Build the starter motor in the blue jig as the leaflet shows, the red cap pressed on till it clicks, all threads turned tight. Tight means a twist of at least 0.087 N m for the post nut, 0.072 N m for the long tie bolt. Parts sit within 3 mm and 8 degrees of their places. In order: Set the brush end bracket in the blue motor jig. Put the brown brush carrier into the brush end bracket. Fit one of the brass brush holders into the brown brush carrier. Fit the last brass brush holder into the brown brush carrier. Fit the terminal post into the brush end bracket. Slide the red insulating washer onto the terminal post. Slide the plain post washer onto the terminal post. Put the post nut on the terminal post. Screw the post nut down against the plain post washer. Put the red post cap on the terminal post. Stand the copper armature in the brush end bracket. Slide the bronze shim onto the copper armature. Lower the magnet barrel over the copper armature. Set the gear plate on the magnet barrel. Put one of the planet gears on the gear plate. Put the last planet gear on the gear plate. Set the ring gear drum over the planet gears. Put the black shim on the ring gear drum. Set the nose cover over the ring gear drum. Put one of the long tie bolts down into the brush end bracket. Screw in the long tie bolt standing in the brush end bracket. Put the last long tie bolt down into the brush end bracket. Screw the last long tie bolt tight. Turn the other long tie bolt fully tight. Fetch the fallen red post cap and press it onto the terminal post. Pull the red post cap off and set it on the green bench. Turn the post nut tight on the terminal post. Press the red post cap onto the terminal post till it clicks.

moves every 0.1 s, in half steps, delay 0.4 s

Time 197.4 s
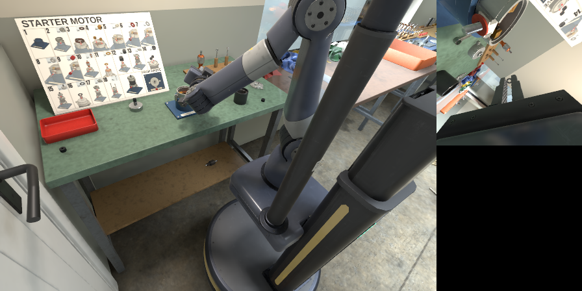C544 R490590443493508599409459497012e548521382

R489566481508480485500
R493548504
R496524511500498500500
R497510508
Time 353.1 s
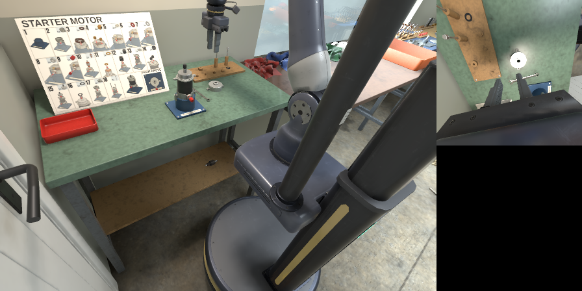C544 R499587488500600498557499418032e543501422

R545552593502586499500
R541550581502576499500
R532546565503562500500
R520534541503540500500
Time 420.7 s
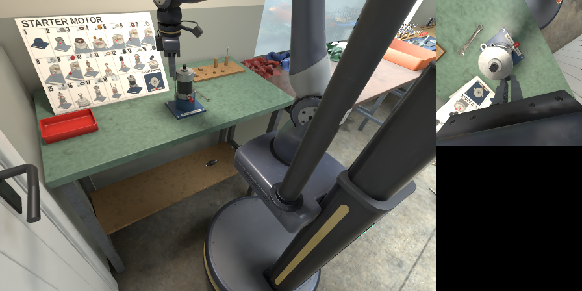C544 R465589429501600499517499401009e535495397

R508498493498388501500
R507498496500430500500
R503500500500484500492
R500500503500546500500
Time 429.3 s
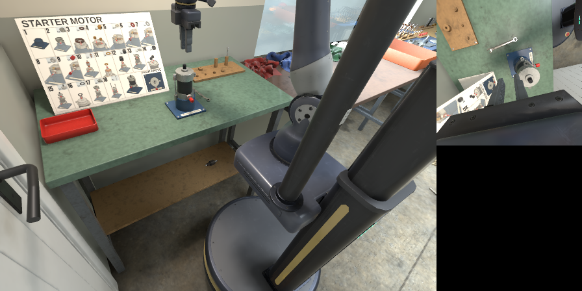C544 R475575452500600500563500422022e541494402

R553516602503452500500
R552516603502450499500
R553516605500448500500
R552516603501448502500
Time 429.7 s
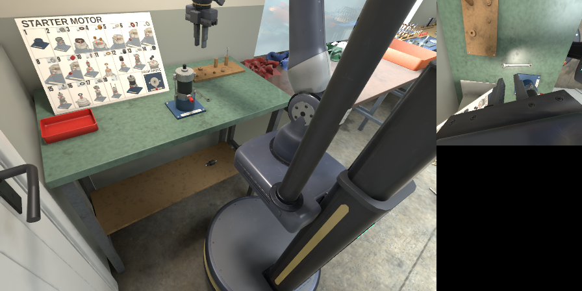C544 R486578476500600499586500449022e541497413

R552516600503448500500
R553516602503446500500
R552516600500446500500
R548516596500448500500
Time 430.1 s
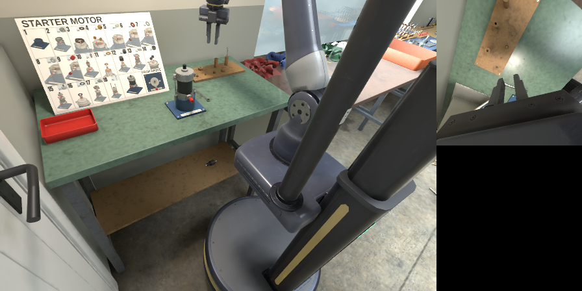C544 R498582499499600499599500485022e541504427

R544516588503452500500
R537514571503460500500
R529514552500468500500
R517516533500480500500
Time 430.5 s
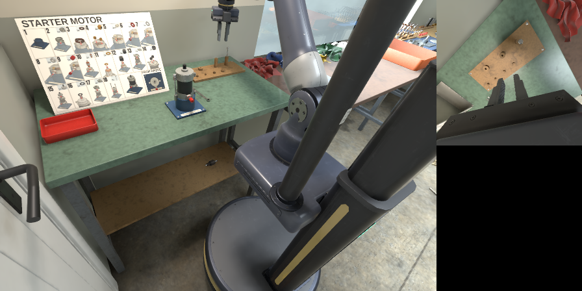C544 R509586521499600499597501525022e543516442

R509514516503492500500
R503504503503498500500
hold
hold
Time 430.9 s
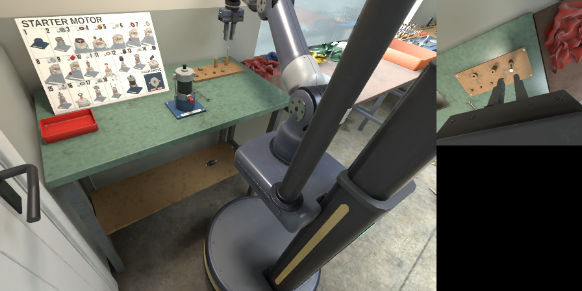C544 R516590536499600499586501551022e544532455

hold
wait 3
R500498497
hold
R500498497
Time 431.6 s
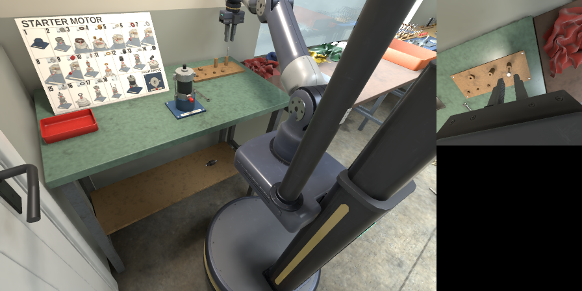C544 R516591537499600500585501552022e544535457

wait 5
R502508496
R505520493
R506530492499500498500
R506536492
R503530495
R500514497
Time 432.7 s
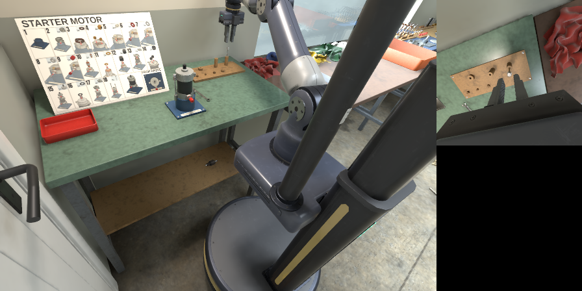C544 R516593536499600500585501552022e544534457

R502506499
R502502499
hold
R500498497500500500484
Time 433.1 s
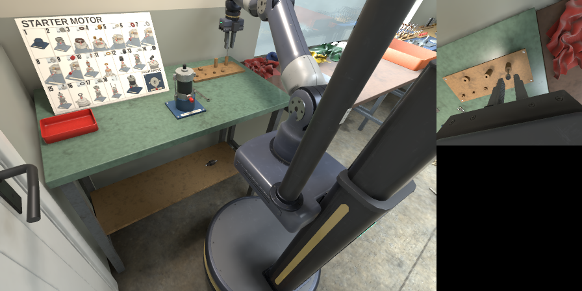C544 R517599535500600499585501552022e545533456

hold
hold
hold
hold
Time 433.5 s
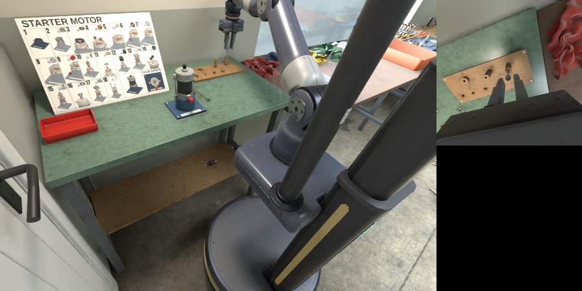C544 R517600535500600499585501552022e545533456

hold
R502488499
R502474499
R502460499
R502450499
R502438499
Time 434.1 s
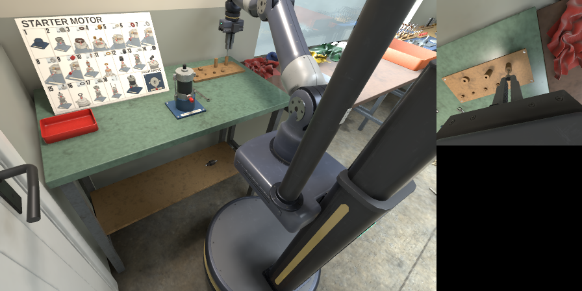C544 R517600535500600499585501552009e545533456

R500436497
R500444497
R500460497
R503478497
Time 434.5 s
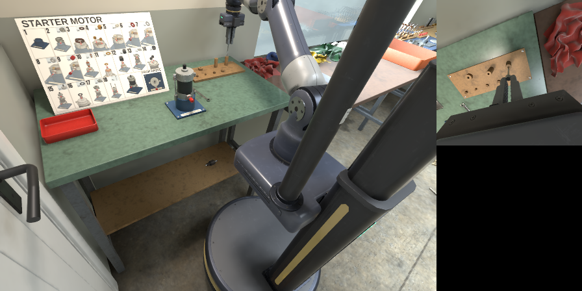C544 R517592535500600499585500552009e545533456

hold
R502496499
hold
hold
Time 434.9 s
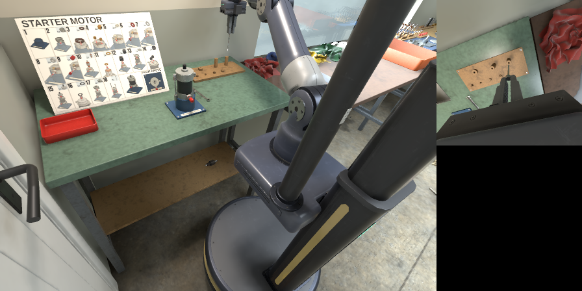C544 R517581535500600499585500552009e544534457

hold
R498498489500496500500
R493494477501490502500
R485488455501482502500
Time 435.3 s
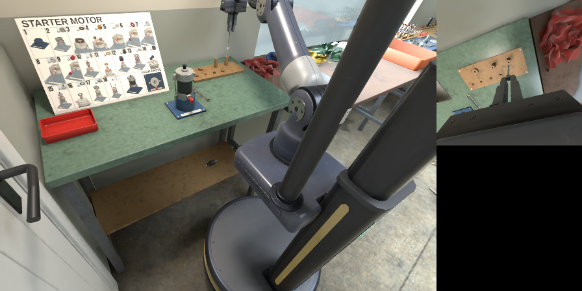C544 R517580535500600499585500552009e544535457

R481484435500474500500
R474480414500466500500
R468476401498460501500
R464474391498454501500
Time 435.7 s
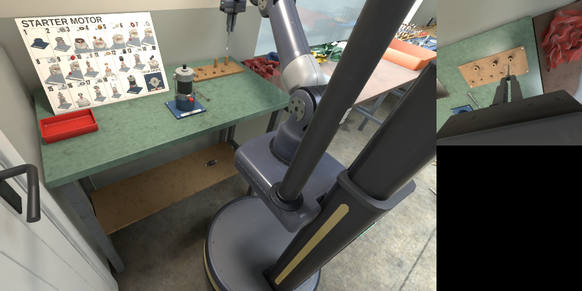C544 R516579532499600500582501557009e545530454

R462476388500452500500
R461474384500450500500
R462474385497448500500
R462474382497446500500
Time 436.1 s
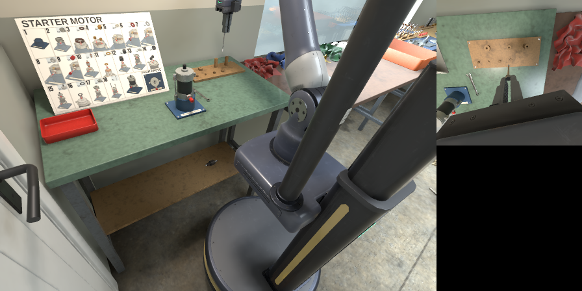C544 R509575513499600499564501577009e545512439

R462474382498444501500
R462474385498444501500
R462474382500442500500
R462474385500442500500
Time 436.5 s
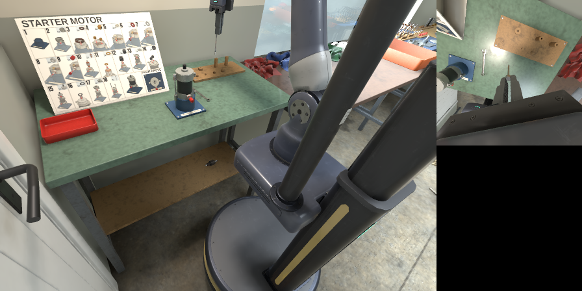C544 R500570488500600499530501595009e546499420

R463476389498440501500
R467482400497446500500
R472490416497454500500
R482498445498470501500
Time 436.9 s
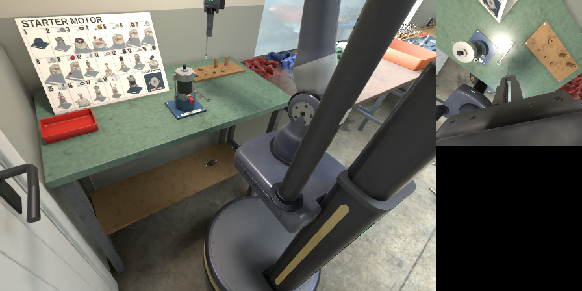C544 R492564462500600499487501599009e549492404

R492504472498486501500
hold
hold
R503500500500500500500
